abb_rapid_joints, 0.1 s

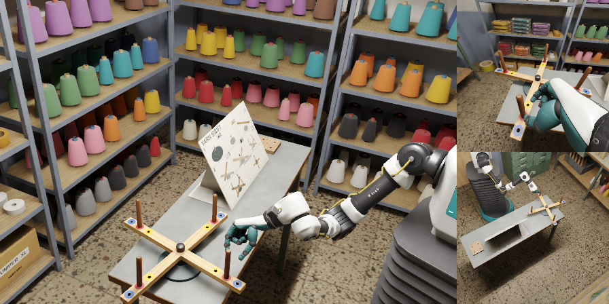R joints 23 25 106 -9 -90 87, 541 -440 150, 55 7 -83, 17 -99 3, 18, tips 15 24 124, 16 70 125, 6 44 74, -10 40 66, -22 39 59. Torso joints 354. Base. Camera 1226 139 1044, -63 -58 -52, -70 71 6
MoveAbsJ [23.4,24.9,105.8,-9.0,-90.1,87.1], vmax, fine, tool0;
g_MoveTo 18.1;
Set_thumb [14.7,23.6,123.9];
Set_index [15.6,69.9,125.3];
Set_middle [5.8,43.6,74.0];
Set_ring [-9.9,39.9,65.7];
Set_little [-21.6,39.0,59.2];
Set_torso [353.6];
Set_base [0.0,0.0,0.0];

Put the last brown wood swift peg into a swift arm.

MoveAbsJ [26.6,23.2,103.8,-10.6,-92.6,87.9], vmax, fine, tool0;
g_MoveTo 17.9;
Set_thumb [14.9,24.5,123.9];
Set_index [14.8,70.1,125.2];
Set_middle [5.8,43.6,73.6];
Set_ring [-10.0,40.0,65.3];
Set_little [-21.4,38.9,58.8];
Set_base [-0.1,-0.2,0.0];
